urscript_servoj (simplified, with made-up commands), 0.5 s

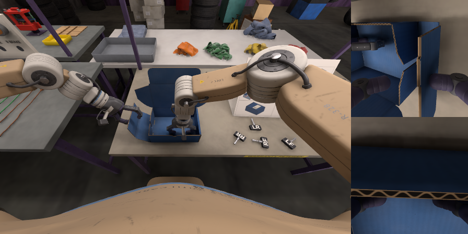R joints 91 -9 -117 77 -62 2 88, 376 -27 3, 7 1 -100, -1 100 1, 50, tips 0 -33 131, 0 33 132. L joints 90 51 -98 108 -53 15 60, 380 177 115, 0 -57 -82, -1 82 -57, 41, tips 0 29 130, 0 -28 130. Torso joints 494. Base. Head 0 55. Camera 92 2 553, 57 0 -82, 0 -100 0
right: servoj([1.5953, -0.1653, -2.0480, 1.3510, -1.0901, 0.0334, 1.5302])
right: rq_move(154)
right: set_thumb([0.000, -0.033, 0.131])
right: set_index([0.000, 0.033, 0.132])
left: servoj([1.5772, 0.8865, -1.7040, 1.8770, -0.9206, 0.2675, 1.0498])
left: rq_move(172)
left: set_thumb([0.000, 0.029, 0.130])
left: set_index([0.000, -0.028, 0.130])
set_torso([0.494])
set_base([0.000, 0.000, 0.0000])
set_head([-0.0004, 0.9587])

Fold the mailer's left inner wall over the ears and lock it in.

right: servoj([1.5787, -0.1613, -2.0580, 1.3454, -1.0721, 0.0210, 1.5224])
right: rq_move(149)
right: set_thumb([0.000, -0.035, 0.134])
right: set_index([0.000, 0.034, 0.133])
left: servoj([1.5393, 0.7551, -1.6232, 1.8889, -0.8622, 0.2266, 1.1858])
left: rq_move(176)
left: set_thumb([0.000, 0.027, 0.130])
left: set_index([0.000, -0.028, 0.131])
